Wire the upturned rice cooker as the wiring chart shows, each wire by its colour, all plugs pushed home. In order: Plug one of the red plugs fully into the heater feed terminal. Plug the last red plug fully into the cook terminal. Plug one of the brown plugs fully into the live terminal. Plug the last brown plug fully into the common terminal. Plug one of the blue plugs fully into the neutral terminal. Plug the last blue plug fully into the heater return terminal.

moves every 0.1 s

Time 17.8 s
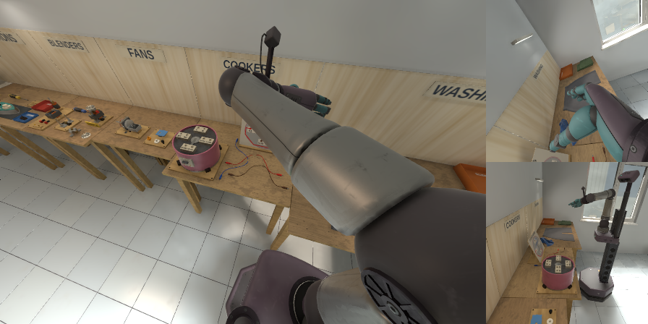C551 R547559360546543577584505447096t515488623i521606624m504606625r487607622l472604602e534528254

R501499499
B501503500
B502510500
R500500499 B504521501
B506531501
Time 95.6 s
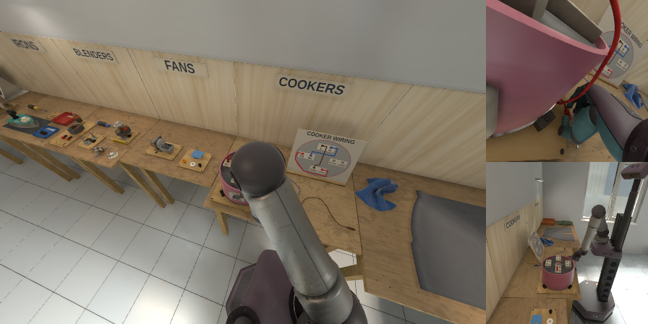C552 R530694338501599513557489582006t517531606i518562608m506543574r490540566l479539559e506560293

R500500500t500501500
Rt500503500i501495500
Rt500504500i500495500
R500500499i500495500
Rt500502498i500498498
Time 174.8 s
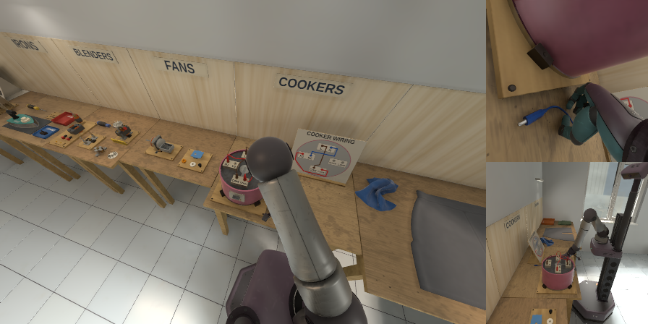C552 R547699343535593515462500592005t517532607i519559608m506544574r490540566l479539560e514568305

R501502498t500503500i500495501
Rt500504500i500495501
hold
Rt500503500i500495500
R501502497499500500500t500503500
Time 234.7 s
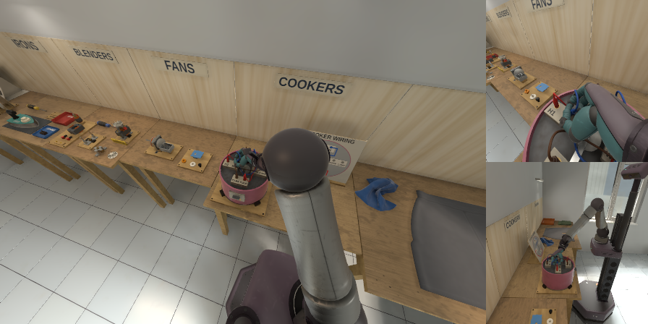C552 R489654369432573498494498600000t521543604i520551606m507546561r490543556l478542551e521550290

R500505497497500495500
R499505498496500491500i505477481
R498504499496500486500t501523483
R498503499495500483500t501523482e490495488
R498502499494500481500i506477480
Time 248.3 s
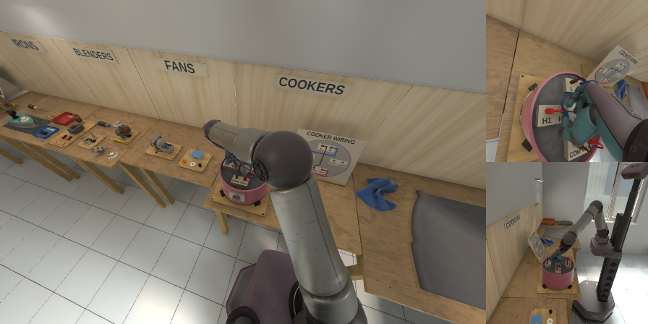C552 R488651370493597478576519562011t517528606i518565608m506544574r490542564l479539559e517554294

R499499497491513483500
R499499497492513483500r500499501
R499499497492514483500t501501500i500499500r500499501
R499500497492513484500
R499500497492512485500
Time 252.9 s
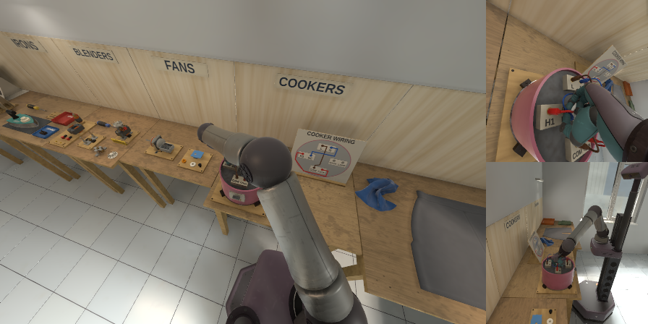C551 R492654370505596473580512559000t518535605i519555608m506544568r490540560l479540555e513560298

hold
Rm500500497r500501497l500501498
hold
Rm500500497l500500498
Rm500501498r499501499l500501498
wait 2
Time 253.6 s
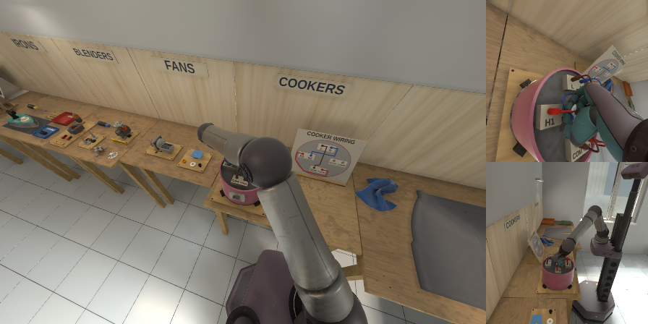C551 R492654370505596473580512559000t518535605i519555608m506545563r490542556l478542551e513560298

R501497499502498503500
R502496499504495507500
R503493499506492512500
R503492499509489515500
R503491498510488517500
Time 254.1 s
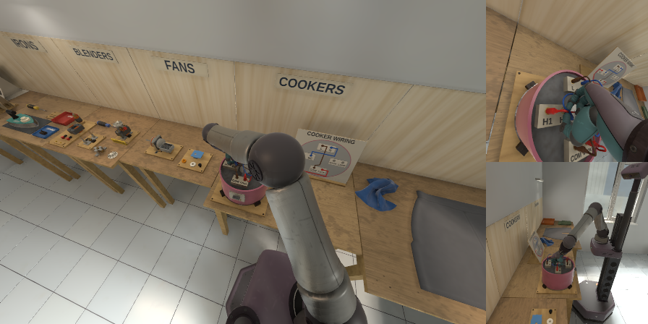C551 R492653370496598479574517566000t518535605i519555608m506545563r490542556l478542551e518554295

R502492498511488518500
R502492499512489519500
R502492499512489519500
R501492499512489519500
R502493499513489519500
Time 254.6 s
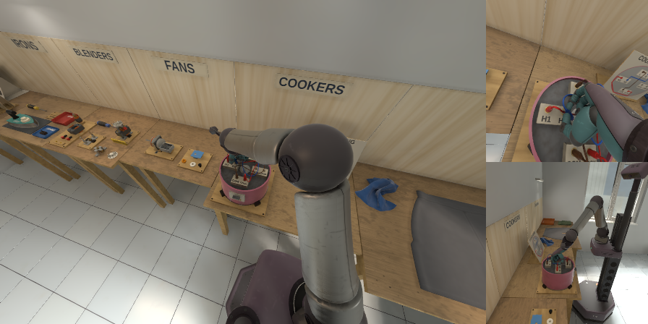C551 R491650371473596492556522580000t518535605i519555608m506545563r490542556l478542551e529544288

R502493499513490519500
R502494499514491519500
R501493499514491519500
R502494499514492519500
R502495499515492519500
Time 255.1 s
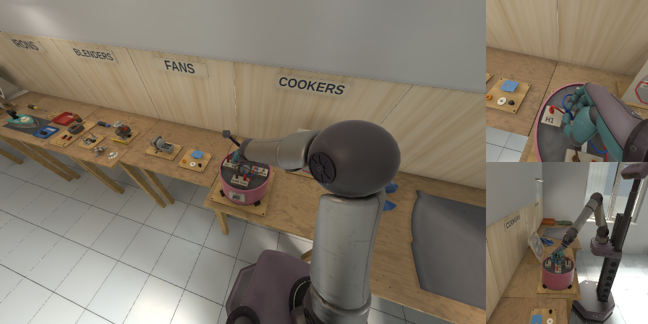C551 R491647371449586504539519590000t518535605i519555608m506545563r490542556l478542551e537539284

R501495499515493519500
R501496499516493519500
R501496499516494518500
R501498499516495518500e498509515
R501499499516496518500
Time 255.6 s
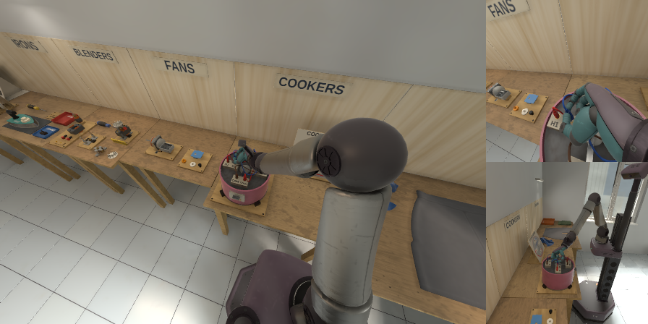C551 R490645372428568515526507596000t518535605i519555608m506545563r490542556l478542551e540541287

R501500499514497516500
R501501498512498512500
R501501499508499508500
hold
hold
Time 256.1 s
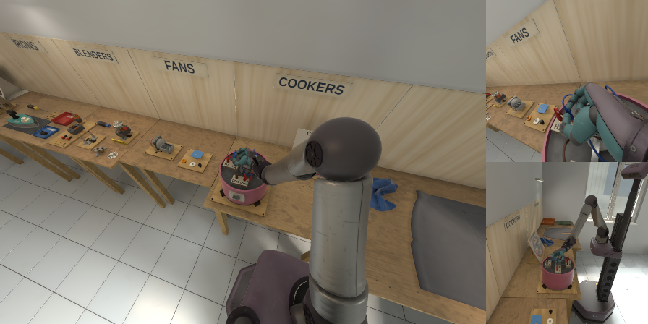C552 R487647372417552521522496597000t518535605i519555608m506545563r490542556l478542551e538547293

hold
hold
R499501497
R498502495499499500500
R497505494498499500500
R498505495498500500500
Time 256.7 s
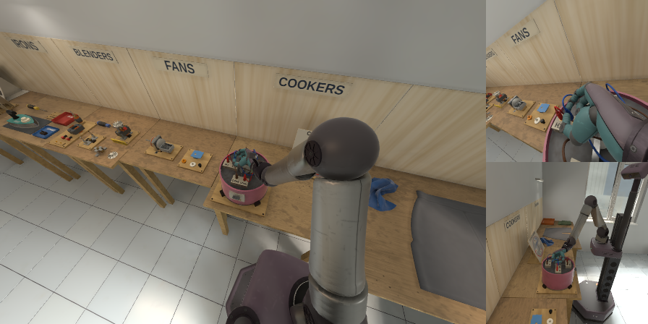C552 R487648371417552520522497598000t518535605i519555608m506545563r490542556l478542551e538547294

R499505496498500500500
R500504498
R501502501
R503501504
R503500507
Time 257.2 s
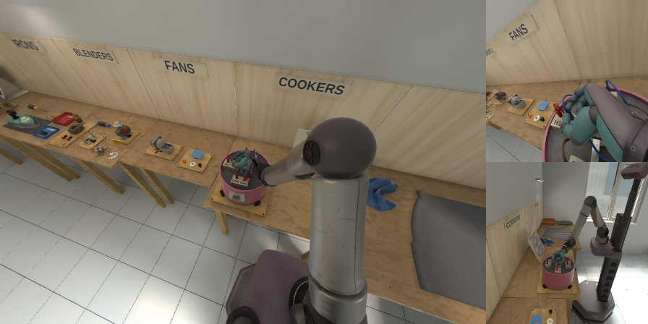C552 R487650371417552519522499598000t518535605i519555608m506545563r490542556l478542551e538548295

R504500508
R504500508
R503499508
R502498506
hold
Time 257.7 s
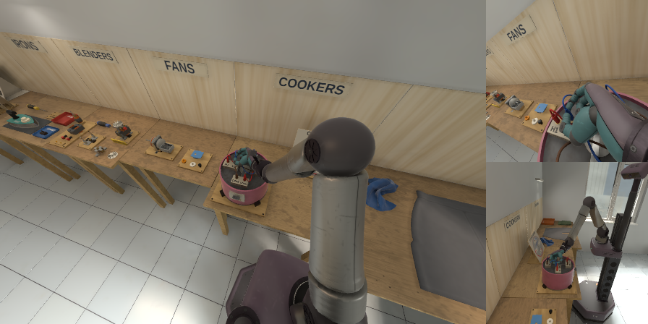C552 R488650374417552519522499598000t518535605i519555608m506545563r490542556l478542551e539549296

R501498500
R500498497
R499497494
R498497492
R498497491
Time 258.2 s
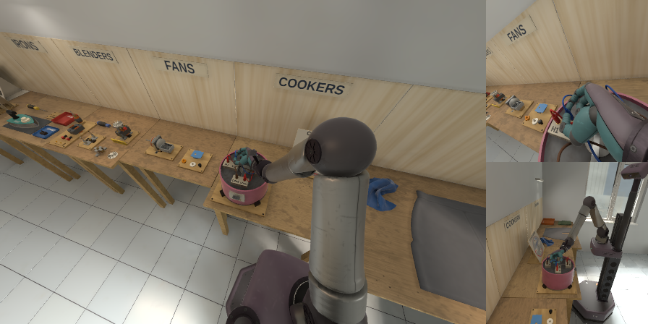C552 R488649374417552519522499598000t518535605i519555608m506545563r490542556l478542551e539549296

R498497492
R499498494
hold
R500499497
hold
hold
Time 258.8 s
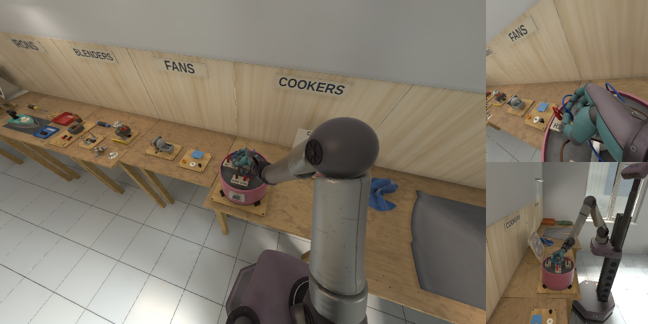C552 R487649372417552519522499598000t518535605i519555608m506545563r490542556l478542551e539548294

hold
R500494498501501500500
R500488496501502500500
R499483494501503499500
R498482492500503499500
R497485490500504500500
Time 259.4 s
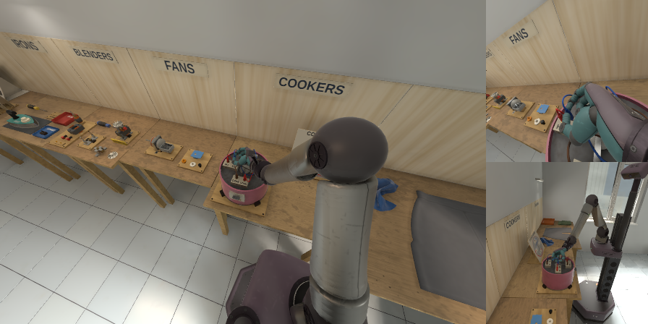C552 R487645371418553522524498597000t518535605i519555608m506545563r490542556l478542551e538545290

R497492488500505500500
R497502488500505500500e486498493
R498510491
R500516494
R501517498500499500500
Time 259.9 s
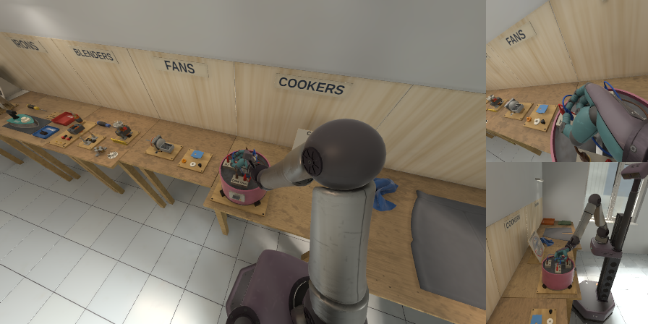C552 R485647367420553527531498595000t518536605i519555608m506545563r490542556l478542551e533545287

R502514500
R502510502
R502505504501499500500
R503502506501498500500
R503500508501496501500
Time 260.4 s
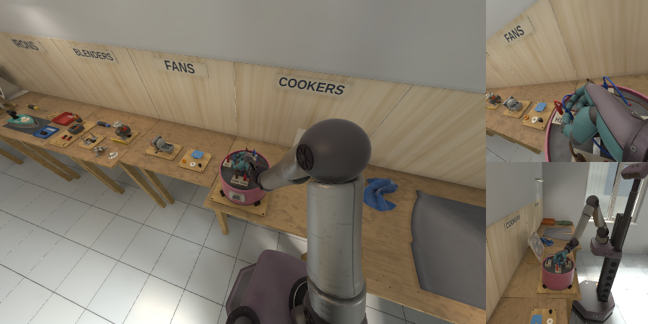C552 R486650369419553525528498596000t518536605i519555608m506545563r490542556l478542551e534547292

R503499509500495501500
R504499510500493501500
R504499510500492500500
R504499510501492500500
R504499507501493500500
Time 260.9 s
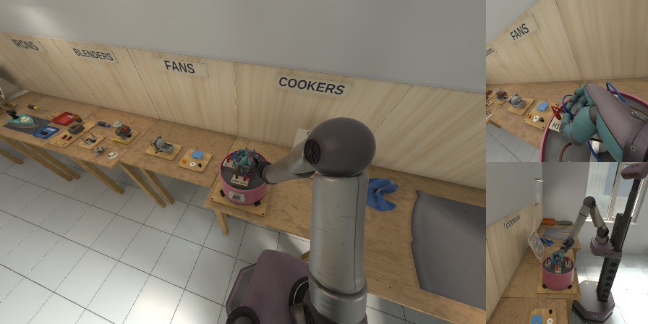C552 R487650373417553517519498598000t518536605i519555608m506545563r490542556l478542551e539549296

hold
R501499500500498500500
R500499496
R499499494
R499499493
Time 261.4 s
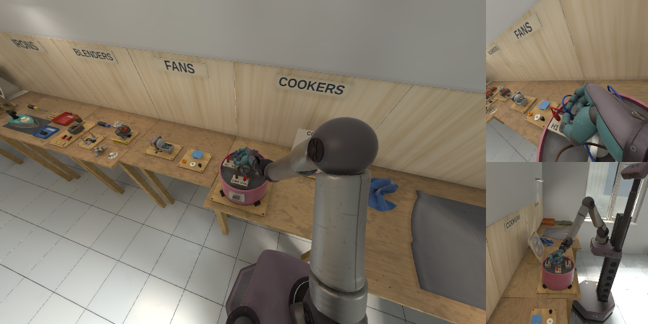C552 R487650373416553514515498599000t518536605i519555608m506545563r490542556l478542551e541550297

R499499494
R499499495
hold
hold
hold
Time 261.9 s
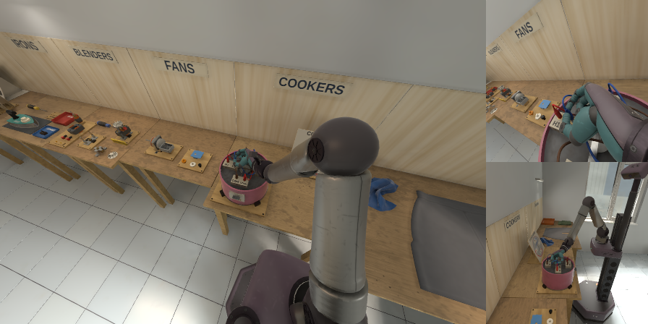C552 R487650372416553514515498599000t518536605i519555608m506545563r490542556l478542551e540549296

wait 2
R501500498
R501501498
R501503498
R501503499
R501503499
hold
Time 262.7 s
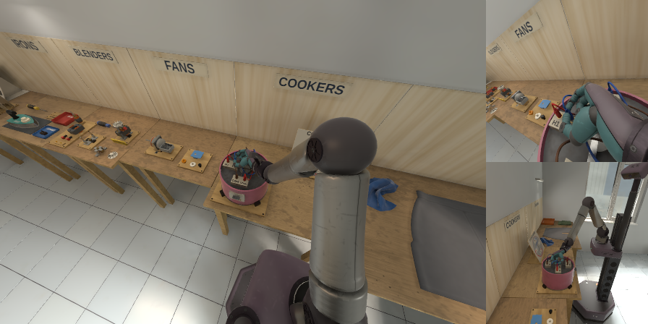C552 R487651372416553514515497599000t518536605i519555608m506545563r490542556l478542551e540550297

hold
hold
R501502498
R500503498
R500504498
hold
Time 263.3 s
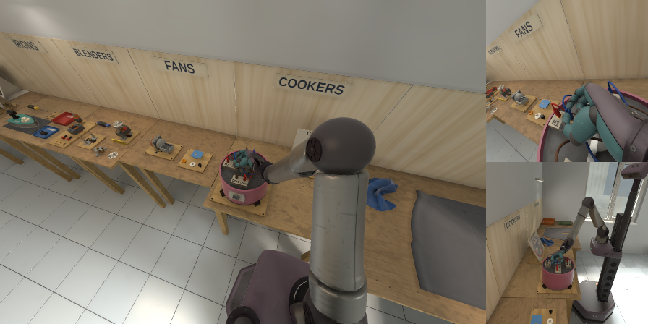C552 R487651372416552514515497599000t518536605i519555608m506545563r490542556l478542551e540550298

R501504498
R501505498
hold
R501505498499500500500
hold
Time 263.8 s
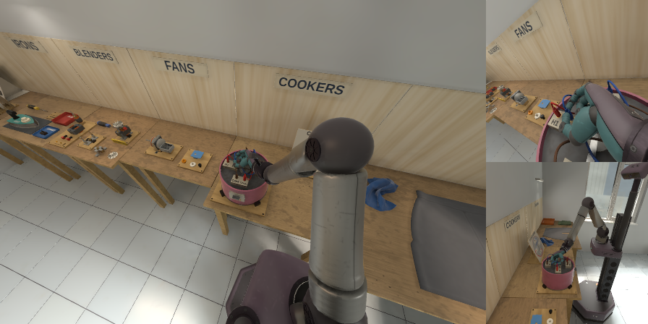C552 R487653371416552515516497599000t519536605i519555608m506545563r490542556l478542551e539552297

hold
hold
R501504498t501519490i504481487r500501500l500500501
R501505498t502522487i505478484
R501506498
R501506498
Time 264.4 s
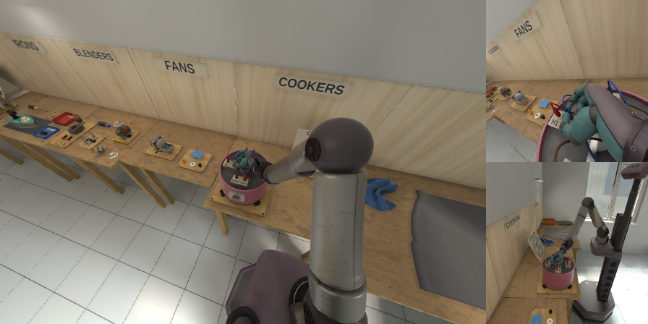C552 R487653371416552515516497599000t519536605i519555608m506545563r490543556l478542551e539552297

R501507498l501500500
R501508498
hold
R501508497
hold
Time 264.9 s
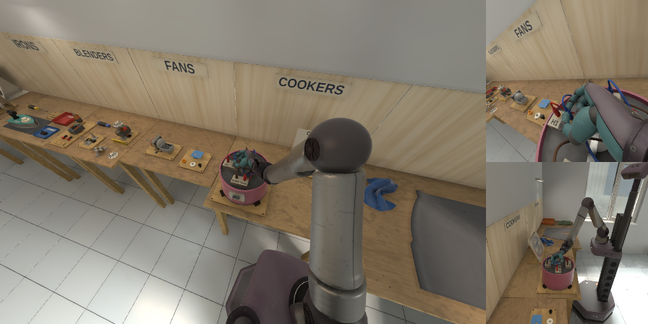C552 R486653372416552515516497599000t520536604i519555608m506545563r490543556l478542551e539552298

hold
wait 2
R501508496
R501509496
R501510496
hold
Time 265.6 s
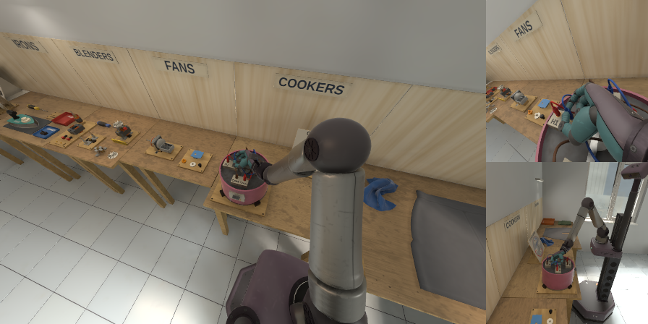C552 R486654372416552515516497599000t521537604i519555608m506545563r490543556l478542551e539552298

R502510496
hold
hold
hold
Rt501524485i506475481
R501509496t501524484i506475480
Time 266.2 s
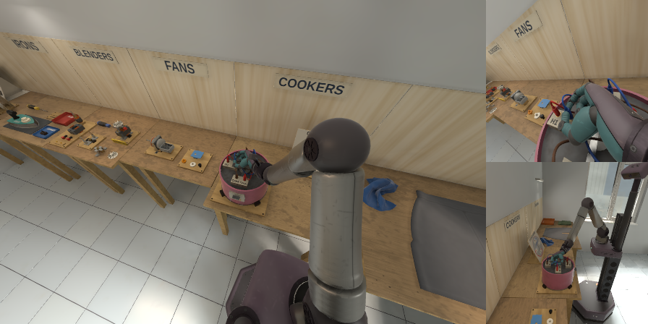C552 R487654372416552515516497599000t521537604i519556608m506545563r490543556l478542551e539553298

R501510496
R501511496
R501511496
R501512496
hold
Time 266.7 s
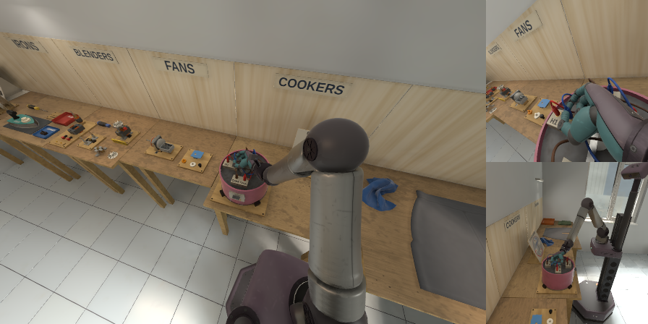C552 R486655372416552515516497599000t523538603i519556608m506545563r490543556l478542551e539553299

hold
hold
hold
R502507496e496503502
R502505496t500523486
R502503497t499517491i505480486m500499502r500499502l500499501
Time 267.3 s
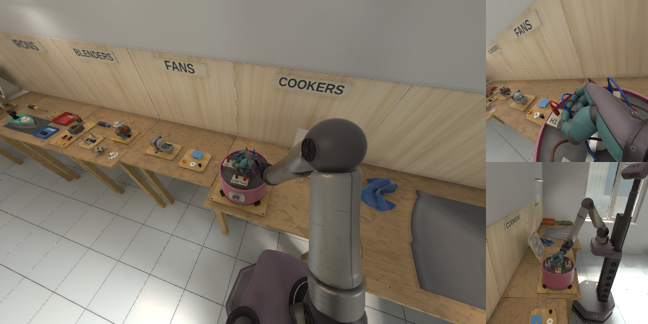C552 R487655372416552515516497599000t523538603i519556608m506545563r490543556l478542551e538553298

R501502497t496505499i501494496m500500506r500497504l500499503
R501501497t495495503i499504500m500497509r500498508l501498504
R501500497t494494503i499506500m500499505r500499507l501498506
Rt495494503i500505500m500500502r500500506
Rt497496501i500504500m500500502r500500504l500499504
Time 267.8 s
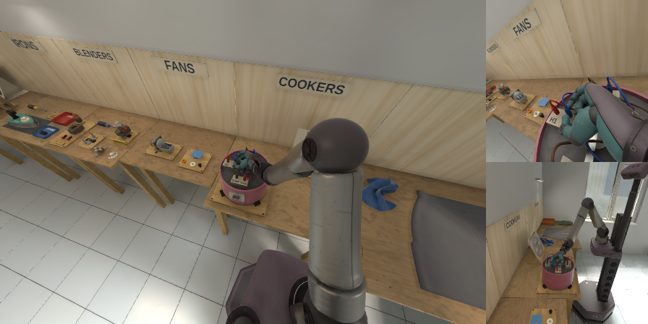C551 R490652372416553514516498599006t517532607i518562608m506543570r490540565l479539558e541550299

R501498499t500499500m500500502r500500504
Rm500500504
Rt501501500i499501500
hold
hold
R500497499502500499500r501500499
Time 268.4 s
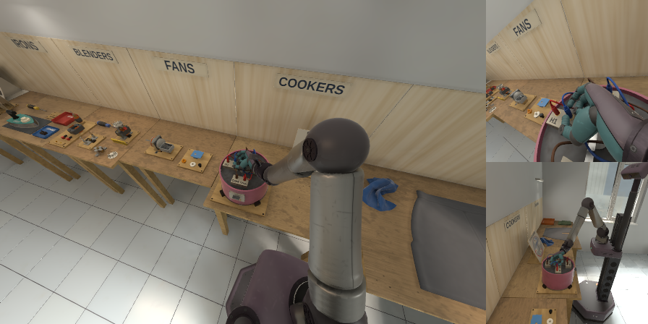C551 R490652372416553515516498599006t518532607i518563608m506543574r490540568l479539560e541550299

R500494499504500498500i500499500
R500493499506500497500r500500498
R500493499506500496500i500498500r500501498
R501495499
hold
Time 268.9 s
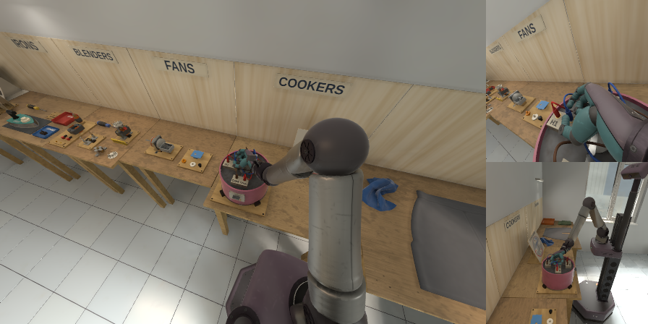C551 R490650373419555518516491598006t518532607i518562608m506543574r490541566l479539560e540549297

hold
hold
Rt500504500i501495500r500499500
hold
Ri501495500
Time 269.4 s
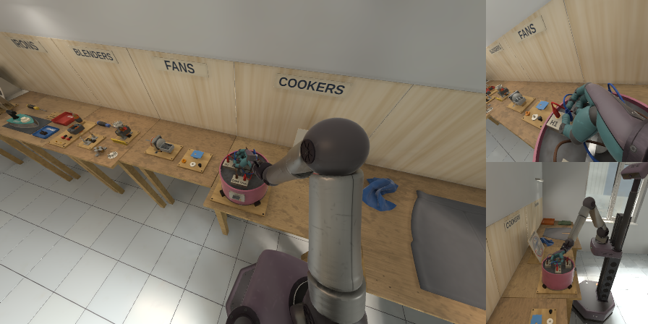C551 R490650373419555518516491598001t518534607i519558608m506543575r491540566l479539560e539548297

Rt500498499i500499499
Rt501509494i502490494m500500498r499500499l500500499
Rt503519487i504482487m500500497r500500497l501500497
Rt504526483i505477483m500500497
R500498499m500500497r500500497
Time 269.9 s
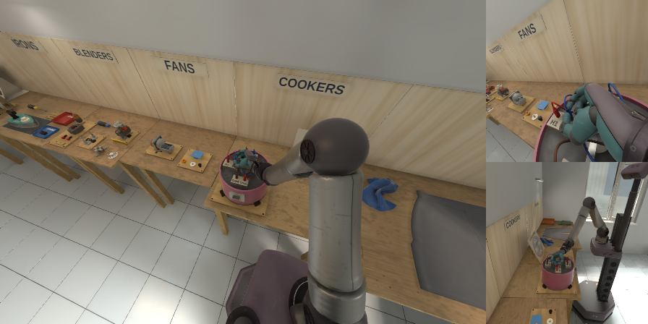C551 R490650372419555518516491598000t518536605i519556607m507543572r491540563l479539557e539549297

Rm500500497r500500497l501500497
Rt503523485i505479485m500500497
Rt503521486i505480486m500500497r500500497
Ri505479486m500500497r500500497l500500498
Rt503522486m500500497l500500498
hold
